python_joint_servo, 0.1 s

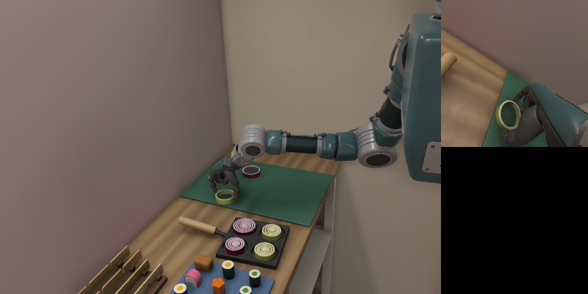R joints 12 29 -17 93 10 -65 35, 561 -260 33, 2 -1 -100, 97 -26 2, 45, tips 15 6 124, 15 88 126, 6 43 74, -9 41 66, -22 39 59. Torso joints 797. Base. Camera 149 622 660, 38 -82 -43, -92 -38 -9
arm.servo_j([0.211, 0.500, -0.290, 1.631, 0.168, -1.127, 0.606])
arm.gripper.move(0.045)
arm.move_thumb(0.015, 0.006, 0.124)
arm.move_index(0.015, 0.088, 0.126)
arm.move_middle(0.006, 0.043, 0.074)
arm.move_ring(-0.009, 0.041, 0.066)
arm.move_little(-0.022, 0.039, 0.059)
torso.move(0.797)
base.move(0.000, 0.000, 0.000)

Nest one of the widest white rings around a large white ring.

arm.servo_j([0.206, 0.494, -0.293, 1.619, 0.159, -1.111, 0.608])
arm.gripper.move(0.038)
arm.move_thumb(0.015, 0.011, 0.124)
arm.move_index(0.015, 0.084, 0.126)
arm.move_middle(0.007, 0.043, 0.074)
arm.move_ring(-0.010, 0.040, 0.065)
arm.move_little(-0.021, 0.039, 0.060)
